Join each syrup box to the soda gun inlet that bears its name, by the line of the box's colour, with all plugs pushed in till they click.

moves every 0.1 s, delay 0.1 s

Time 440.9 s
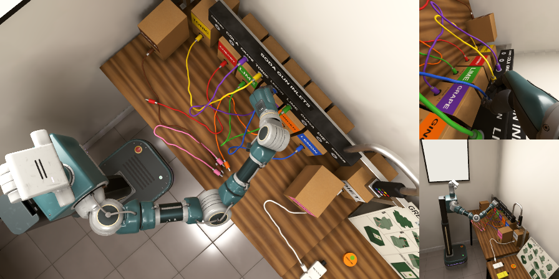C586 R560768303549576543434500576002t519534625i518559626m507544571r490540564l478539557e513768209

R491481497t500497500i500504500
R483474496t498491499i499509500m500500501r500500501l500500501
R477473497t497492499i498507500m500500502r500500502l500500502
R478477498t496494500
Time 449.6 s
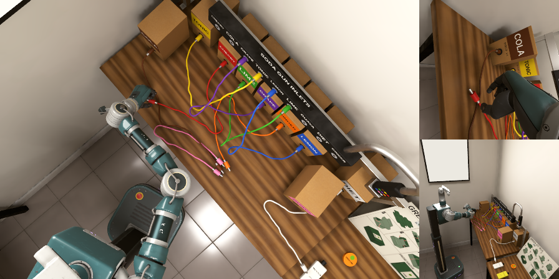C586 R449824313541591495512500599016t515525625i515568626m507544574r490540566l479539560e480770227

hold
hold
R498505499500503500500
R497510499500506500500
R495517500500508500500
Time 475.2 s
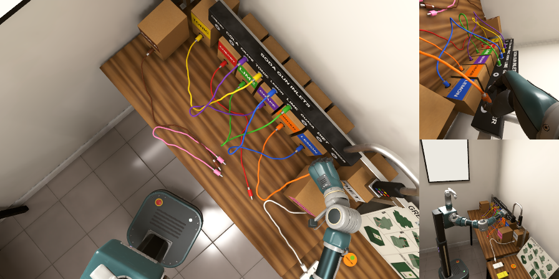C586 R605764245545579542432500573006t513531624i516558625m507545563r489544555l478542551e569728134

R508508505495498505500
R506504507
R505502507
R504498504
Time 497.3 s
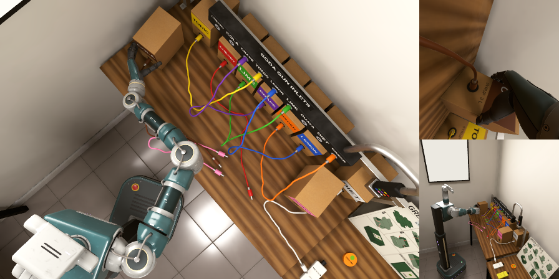C586 R449814354562528574423501564096t514496625i521614621m504614623r487615618l472606601e491765248

Rt501503501i500489504m500484502r500498501
Rt501516503i499485505m500482502r500498501
Rt502537502i499476507m500477502r500496501l500499501
Rt503551498i499471507m500475502r500494502
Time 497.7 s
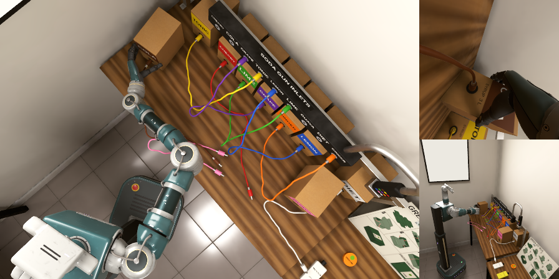C586 R449814353562528573424501565096t514494625i521612621m504612623r488613618l472607600e491765248

Rt502543500i499474507m500476502
Rt501528500i500478505r500497501
Rt500521501i500482505m500481501r500498501
Rt500516501i500484504m500483501r500499500l500501500
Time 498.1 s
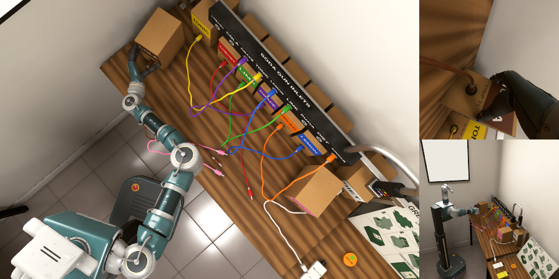C586 R449814353562528573424500565091t515502627i521608623m504608624r488610619l472605601e491765248

Rt500510501i500489503m500486501r500501500
Rt499500500i500493502r500501500
R509501500500502500500t499492499i500498501m500493501l500499501
Rt499491499i500499501
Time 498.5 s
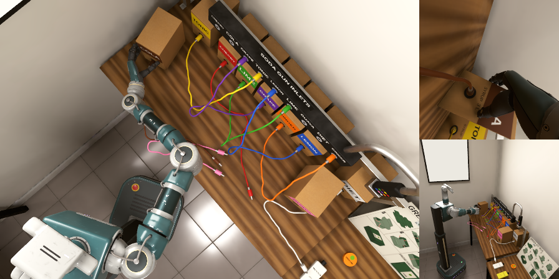C586 R449814353563528573424500565078t516509627i521602625m504602625r488610620l472606601e490765248

Rt500492499i500499500
Rt500487497i500501500m500502501r500495502l500498501
Rt500489497l500498501
Rm501503500
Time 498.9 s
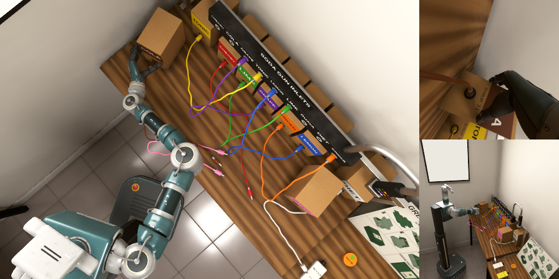C586 R450814353563528572425500566094t515495625i521603625m504604625r488607621l472603603e491765248

hold
hold
Rm500499500l499502499
hold
Rt500496499i500504498m500503499r500504499l499504498
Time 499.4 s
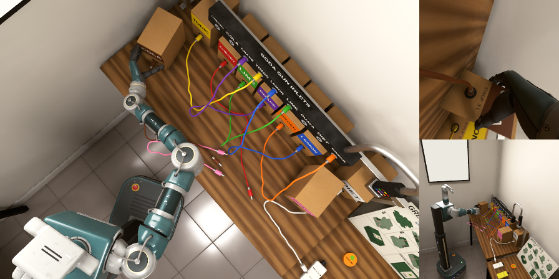C586 R451814353563528572425500566096t515490623i521605625m504605625r488605622l472602604e491765248

Rt500490495i500511493m500509496r500509496l500506496
Rt500487493i500517488m500514492r500511494l501510492
Rt499485491i500519485m500516489r500512491l500513489
Rt500484487i500517486m500515488r500513490l498515486
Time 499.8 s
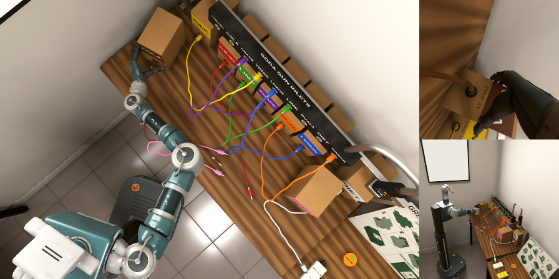C586 R452814353564528572425500567096t515480619i521614619m504614621r488613618l473608600e491765248

Ri500510493m500512491r500510492
Rt500493493r500510492
Rt500498497
Rt500499499i500499500l499504495
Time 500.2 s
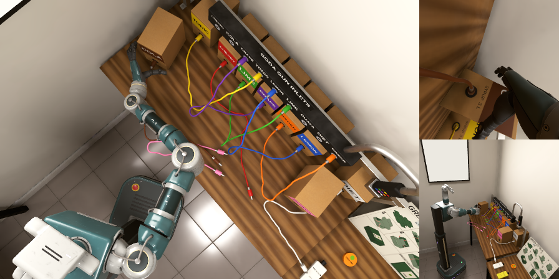C586 R452814353564528572425500567096t515465607i521630607m504630609r487627607l471620590e491765248

hold
Rl499504495
R500499498500498500500l499504495
R501499497500496500500
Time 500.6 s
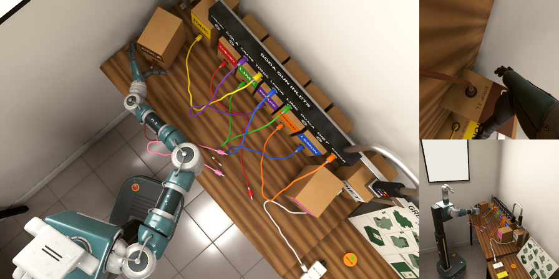C586 R451814353564528572425500567096t515464606i521629607m504631609r487631604l470622587e491765248

R502499497500496500500
R501500498500496500500
R502500499500496500500
R502500499500496500500
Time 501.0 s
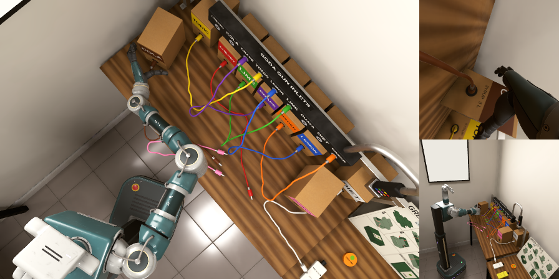C586 R452814352559528576421500562096t515464606i521629607m504631609r487631604l470623585e495765246

R502499499500496499500
R502499499500496499500
R502499499500496500500
R502500499500496500500
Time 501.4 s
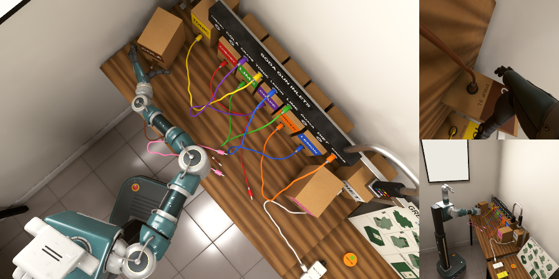C586 R453814352556528578418501558096t515464606i521629607m504631609r487631604l470623585e497764245

R502500499501496500500
R502500499500497500500
R500499499500498500500
hold
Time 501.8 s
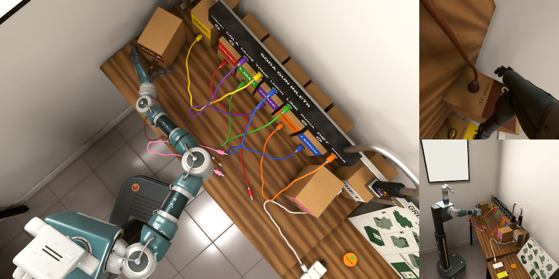C586 R455814352551528581416500553096t515464606i521629607m504631609r487631604l470623585e499764244

R498500500
hold
hold
hold
R501499502500499500500
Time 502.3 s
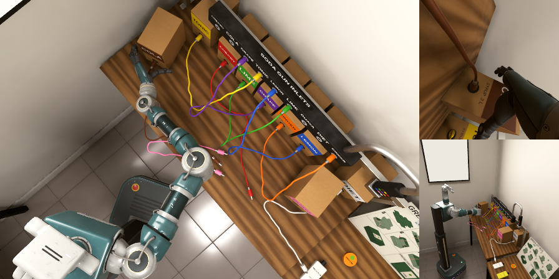C586 R454814353551528581415500553096t515464606i521629607m504631609r487631604l470623585e499764244

R504499506500498500500
R506499509500498500500
R506499509500498500500
R504499509500498500500
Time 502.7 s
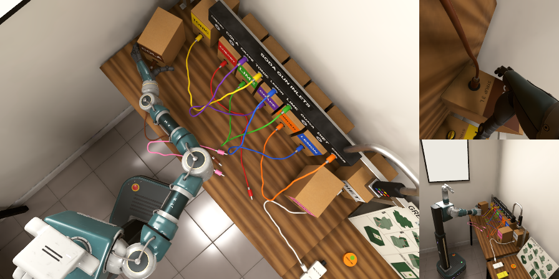C586 R456814355549528582414500551096t515464606i521629607m504631609r487631604l470623585e499764244

R504499508500498500500
R502499504
R501499501e499498501
R501499500500500500500l499502498e499498502
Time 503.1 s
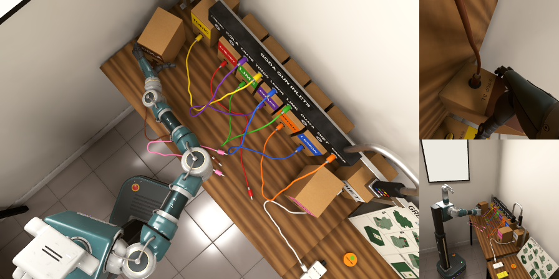C586 R458814358547528584413500549096t515464606i521629607m504631609r487631604l470624585e499765244

Rl499502497e499499501
hold
Rt500505505i500495505m500493505r500495505l502494507
R498500499t500511509i500489509m500488509r500489510l503490512
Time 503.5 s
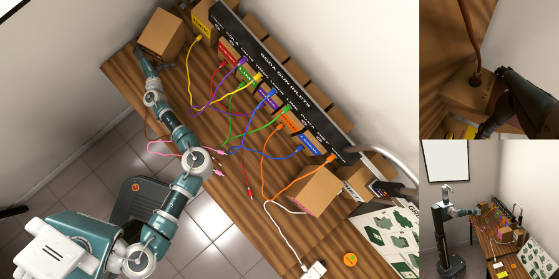C586 R458814358547528584413500549096t515464606i521629607m504631609r487631604l469626582e499764244

Rt500511509i500489509m500487510r500488510
Rt500509507i500489509m500488509r500487509l499503497
Rt500503503i500489507m500488507r500487508
Rt501494496i500501500m500488506r500499500
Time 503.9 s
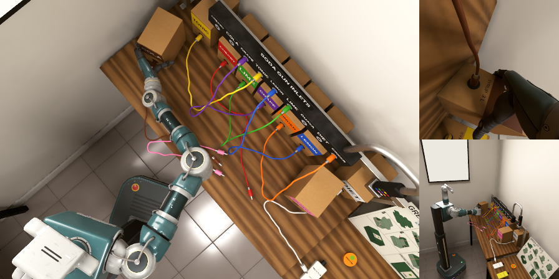C586 R457814358546528584412500548096t515475616i521619617m504615621r487617616l470622587e499764244

Rt500498497i500495501m500501498r500498501l500499501
Rt500500499m500503497r500498501l500499501
Rt500508504i500491504m500498500r500499501l500499501
Rt500505503i500494504m500497502r500498501l501499501
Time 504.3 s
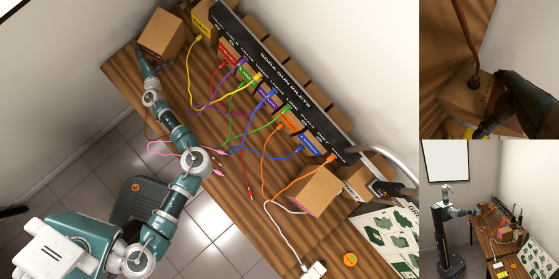C586 R457814358546528584412500548096t515473615i521616617m504613621r487617616l470621588e498764244

Rr500497501l501499501
Rm500499500l500499501
Rl500499501
Rl500499501
Rl500499501
R500499499500500500500
Rl500499501
